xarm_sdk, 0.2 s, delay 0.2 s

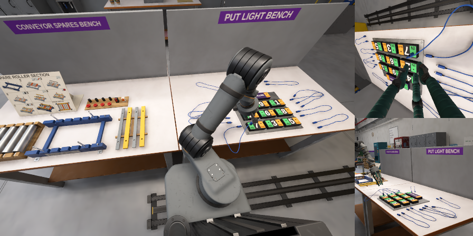R 412 -354 140, 13 -51 -85, -64 61 -47, 29. Base. Head -8 55. Camera 12 157 787, 57 -8 -82, -14 -99 0
arm.set_servo_cartesian([411.7, -354.0, 140.2, -151.2, -14.3, -141.5])
arm.set_gripper_position(194)
base.move(0.0, 0.0, 0.0)
head.move(-8.0, 55.0)

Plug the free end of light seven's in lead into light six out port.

arm.set_servo_cartesian([415.0, -329.7, 136.1, -143.5, -30.6, -140.8])
base.move(0.0, -0.1, 0.0)
head.move(-8.2, 55.0)
